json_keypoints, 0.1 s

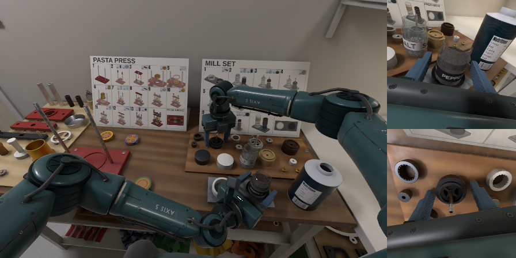R 557 -233 29, 0 0 -100, 0 -100 0, 69. L 329 -275 55, 42 -89 -18, -90 -43 1, 72. Base. Camera 112 -22 494, 74 -20 -64, -26 -97 0
{"right": {"points": [557.4, -232.3, 148.8, 557.0, -188.2, 28.7, 557.0, -277.0, 28.9]}, "left": {"points": [278.7, -168.6, 76.7, 288.0, -295.1, 55.7, 371.0, -255.4, 55.1]}, "base": [0.0, 0.0, 0.000]}

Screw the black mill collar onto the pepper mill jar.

{"right": {"points": [557.4, -232.4, 148.7, 557.0, -208.3, 28.7, 557.1, -257.1, 28.8]}, "left": {"points": [278.6, -168.8, 76.7, 306.0, -286.6, 55.6, 352.9, -264.1, 55.2]}}
